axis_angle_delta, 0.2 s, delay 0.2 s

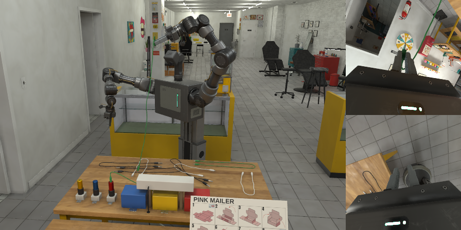R 421 -392 203, 8 -12 -99, -82 -57 0, 23. L 454 229 858, 70 -56 -44, 52 83 -21, 10. Base. Camera 1532 1474 943, -66 -69 -30, -72 69 0

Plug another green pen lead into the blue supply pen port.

right position: 0.0 0.0 0.0
left position: 0.4 3.5 -3.1; rotation: 0.99 -0.13 0.00 8.2; gripper: 0.0
base: 0.0 0.0 0.0
